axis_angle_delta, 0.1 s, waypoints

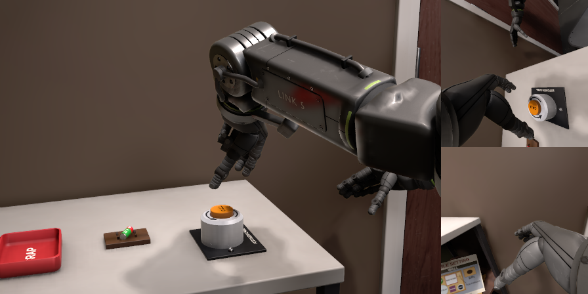R 381 -65 829, 60 53 -60, 73 -68 12, 81, tips 13 -10 103, 18 89 104, 3 90 105, -11 90 102, -24 88 86. L 489 274 965, 43 6 -90, 1 100 7, 80, tips 13 7 104, 20 -84 105, 5 -86 105, -9 -33 56, -18 -33 50. Base. Camera 174 963 1207, 42 -87 -26, -90 -43 -2

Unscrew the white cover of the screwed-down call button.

right position: 0.0 0.0 0.0; rotation: 0.88 -0.46 0.12 0.1
left position: 0.4 0.1 -1.2; rotation: 0.10 0.62 -0.78 11.8; gripper: 7.4; thumb: 0.0 -0.5 0.1; index: 0.0 0.1 0.0; middle: 0.0 0.3 0.0; ring: 0.0 0.0 0.0; little: 0.0 0.0 0.0
base: 0.0 0.0 0.0
